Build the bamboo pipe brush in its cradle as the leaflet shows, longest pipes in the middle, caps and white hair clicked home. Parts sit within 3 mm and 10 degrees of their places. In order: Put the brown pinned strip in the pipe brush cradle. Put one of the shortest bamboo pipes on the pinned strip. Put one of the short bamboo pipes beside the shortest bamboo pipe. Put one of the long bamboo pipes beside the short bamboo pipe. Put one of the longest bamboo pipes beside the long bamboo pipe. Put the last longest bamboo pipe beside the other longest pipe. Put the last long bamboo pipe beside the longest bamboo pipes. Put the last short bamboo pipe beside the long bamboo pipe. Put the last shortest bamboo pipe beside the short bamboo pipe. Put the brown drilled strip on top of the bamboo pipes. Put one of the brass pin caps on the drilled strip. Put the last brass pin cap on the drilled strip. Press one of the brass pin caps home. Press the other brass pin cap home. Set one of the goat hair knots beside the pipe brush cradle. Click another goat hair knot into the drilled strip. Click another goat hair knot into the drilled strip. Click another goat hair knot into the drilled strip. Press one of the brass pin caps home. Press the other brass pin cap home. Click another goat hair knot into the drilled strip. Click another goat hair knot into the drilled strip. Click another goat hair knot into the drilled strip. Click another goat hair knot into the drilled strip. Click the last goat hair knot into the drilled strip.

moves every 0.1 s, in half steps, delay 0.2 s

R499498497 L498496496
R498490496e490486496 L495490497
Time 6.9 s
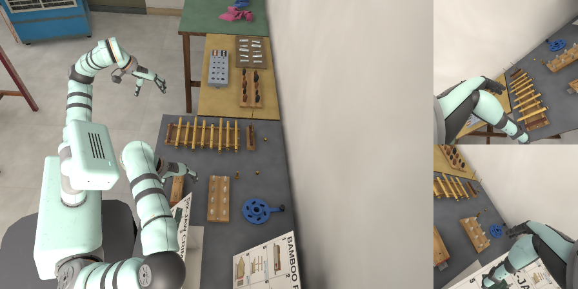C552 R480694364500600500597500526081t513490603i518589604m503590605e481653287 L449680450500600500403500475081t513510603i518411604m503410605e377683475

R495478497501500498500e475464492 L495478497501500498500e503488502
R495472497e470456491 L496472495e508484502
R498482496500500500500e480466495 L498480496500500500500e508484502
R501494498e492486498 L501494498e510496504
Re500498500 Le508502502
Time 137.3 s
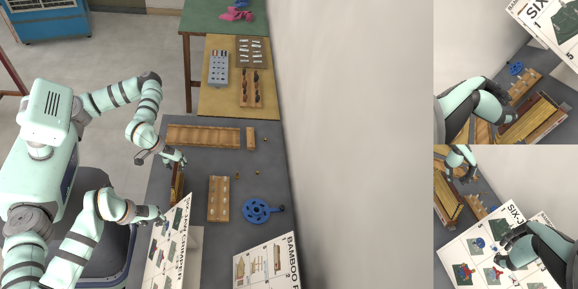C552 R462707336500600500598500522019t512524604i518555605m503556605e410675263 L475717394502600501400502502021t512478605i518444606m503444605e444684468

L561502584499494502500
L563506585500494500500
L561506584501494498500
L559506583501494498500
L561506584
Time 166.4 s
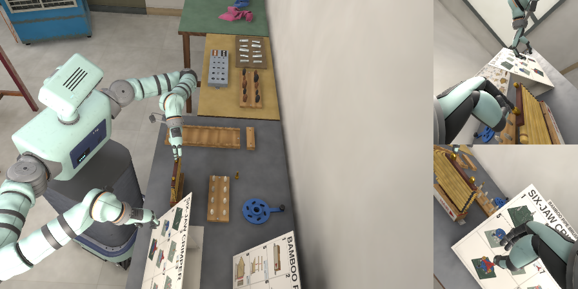C552 R455723341500600500600500510020t512523604i518556605m503556605e372685295 L474719404502594466470533589000t518463568i515461604m505464562e478711508

L496498434i500499500
L497506456
L496510479
L498512496
L499516502
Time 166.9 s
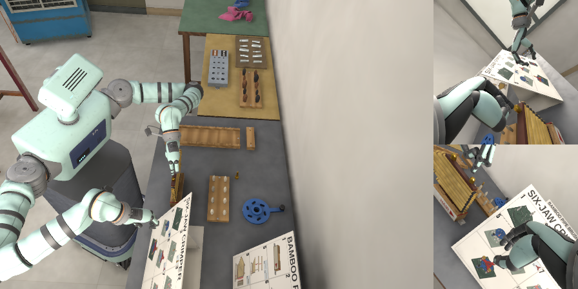C552 R455723341500600500599500510020t512523604i518556605m503556605e372685295 L473718386502594466470532590000t518463568i515461604m505464562e485713488

L499520502
L499522502i499497501
hold
L502512497
L502494497i500501500
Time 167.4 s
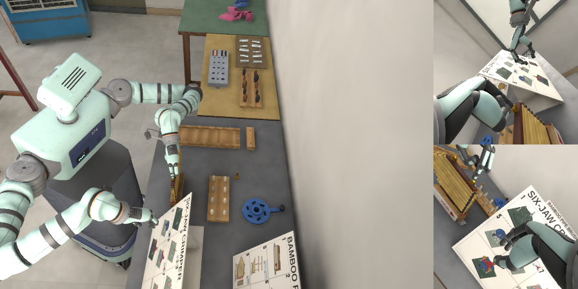C552 R454723341500600500600500510020t512523604i518556605m503556605e372685295 L472720386503594465470534589000t518463568i514457605m505464562e484715488

L501476510i500501500
L499460537i500502500
L496456563i501504499
L498462581
L501470583e470480580
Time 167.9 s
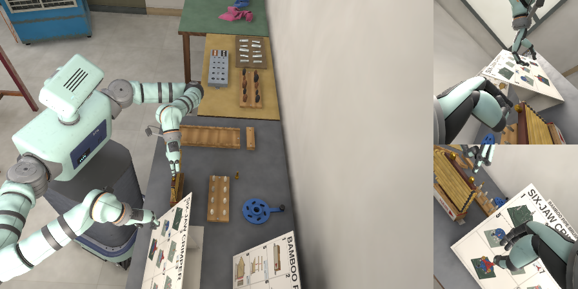C552 R455723341500600500599500510020t512523604i518556605m503556605e372685295 L473716389502594466469533589000t518463568i514457606m505464562e484711491

L502476574
L501482559
L500486542
L498490527
hold
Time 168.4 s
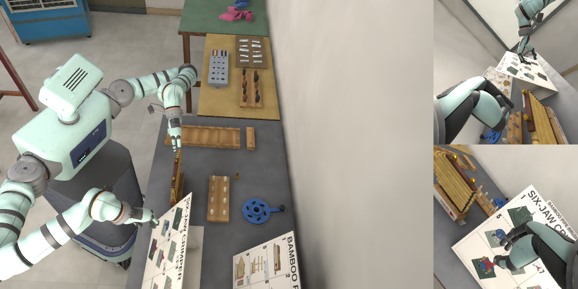C552 R455723341500600500599500510020t512523604i518556605m503556605e372685295 L474709409503594465470534589000t518463568i515460605m505464562e476704512

hold
hold
B499496502
B495485506
B490470512
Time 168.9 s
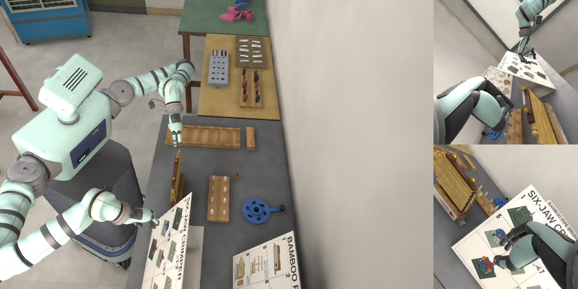C552 R455723341500600500600500510020t512523604i518556605m503556605e372685295 L474708412502594466470533589000t518463568i515460605m505464562e474703516

B487458517
B486454519
B487457518
B490466514
B494481507
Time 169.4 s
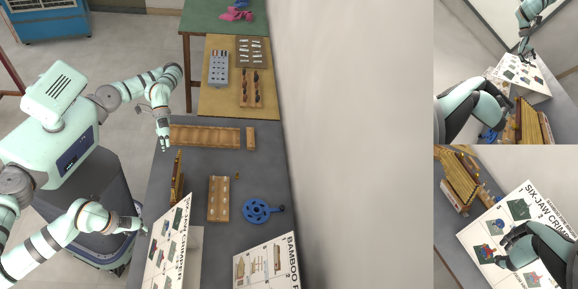C552 R446723333500600500599500515020t512523604i518556605m503556605e366685283 L462708404504594466466533588000t518463568i515460605m505464562e458703508

hold
hold
hold
hold
hold
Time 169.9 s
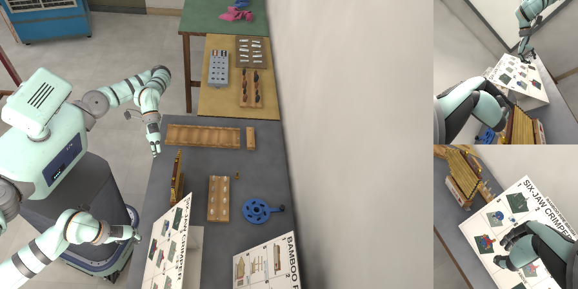C552 R443723328500600499598500517020t512523604i518556605m503556605e364685276 L457708400505594466463533587000t518463568i515460605m505464562e449703504

hold
hold
hold
hold
hold
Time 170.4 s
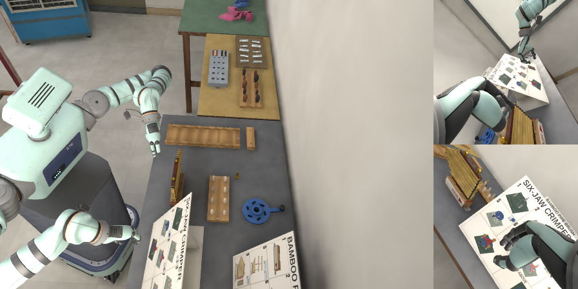C552 R443723328500600500598500517020t512523604i518556605m503556605e363685276 L456708399505594466463533587000t518463568i515460605m505464562e449703503

Lt500500502i499497501m500500501
Lt499502516i499484503m500499511
Lt497518533i500467503m499489529
Lt496538534i503458500m498464540
Lt497542521i503467498m499454531
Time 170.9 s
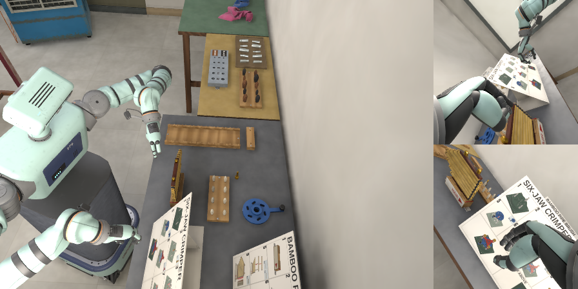C552 R443723328500600500598500517020t512523604i518556605m503556605e363685276 L456708400505594466463533587000t517463576i514453607m505464569e449703503

Lt498533505i503477496m500459515
Lt499517498i502489497m500476502
Lt499508498m500488499
Lm500495499
hold
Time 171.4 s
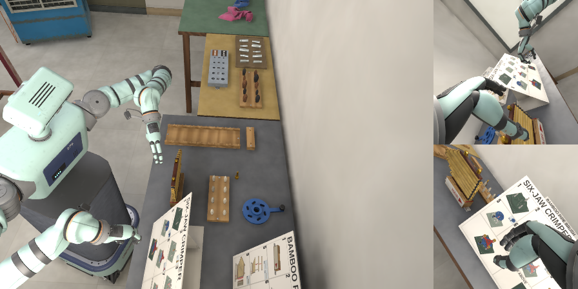C552 R443723328500600500598500517020t512523604i518556605m503556605e363685276 L456708400505594466463533587081t513508604i517412605m504414606e449703503

hold
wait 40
R497512501 L511498505496494502500t500491501i500503501m500504500
R499528502 L527500510493486507500t500486501i500509501m500509500
R499538502 L544502513490480513500t500484501i500512501m500512500
R499544502 L553502516486476515500t500486500i500511499m500512500
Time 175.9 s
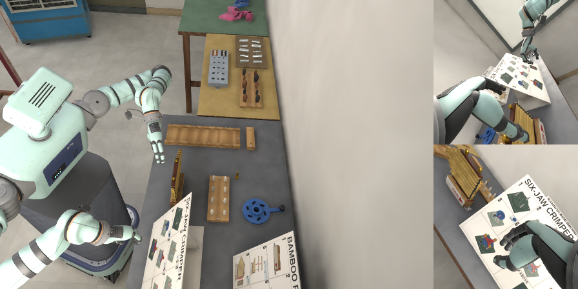C552 R443725328500600500598500517020t512523604i518556605m503556605e363686276 L458708400504593464460534585081t513506604i518413605m504413605e449703504

R499538502 L560504518483474516500t500487500i500509499m500512500
R499526502 L560504518483472516500t500487500i500511500m500512500
R497512501 L560504518485470517500t500487500i500513500m500512500
L560502518486470515500i500512500m500512500
L560502518484472514500t500498500i500510500m500511500
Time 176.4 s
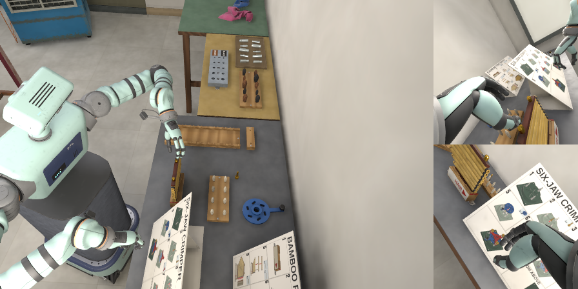C552 R443735328500600500598500517020t512523604i518556605m503556605e364690275 L474710404500588452436536568041t513485604i518431605m504431605e445706508

L560504518483472516500t500498500i500505500m500505500
L560504518483470516500t500501500i500501500m499500500
L558508517485470517500t501492498i500505499m500502499e506524490
L554516515485472517500t500499500i500502500m500502500
L552526515484472514500t501494499i500505499m500503499
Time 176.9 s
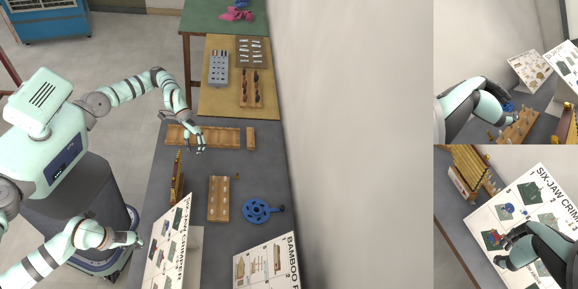C552 R443735328500600500598500517020t512523604i518556605m503556605e364691275 L492711408501580440415532542025t513479604i518442605m503441605e444709509

L547542515483470516500t501485496i500510497m500506499
L544552513485470517500t500498500i500502500m500501500
L542564512485472517500t499505501i500496501m500499501
L538574511483472516500
L536578510484472514500
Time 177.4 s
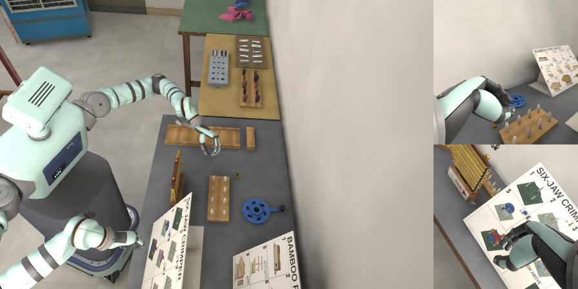C552 R443735328500600500598500517020t512523604i518556605m503556605e364690275 L506722412506571430403521513008t513469602i518450604m503446604e444718507

L536578510486470515500t500503501
L534576509485472517500
L530570509486474515500
L522554506491480511500
L514534504494486506500
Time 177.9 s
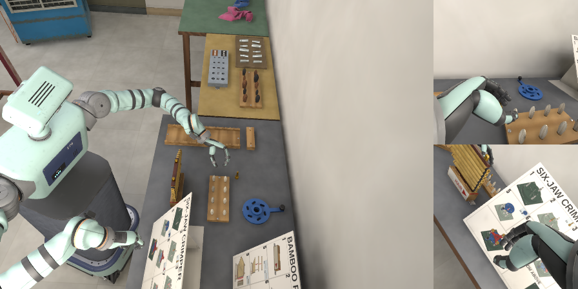C552 R443735328500600500598500517020t512523604i518556605m503556605e364690275 L517744414514561422401505486021t512478605i518444605m503444605e442734503

L506516501496492502500
hold
hold
hold
hold
hold
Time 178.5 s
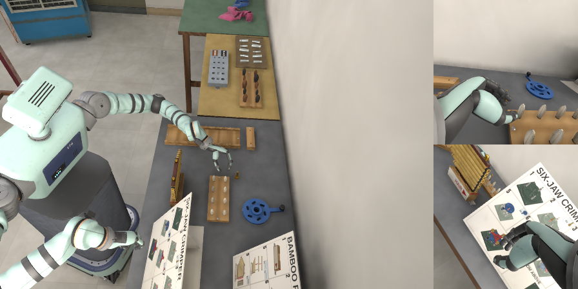C552 R443735328500600500598500517020t512523604i518556605m503556605e364690275 L520751415519559421403500477021t512478605i518444605m503444605e441741499

L496494500
hold
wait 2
L503508483
L508520467
L510522464
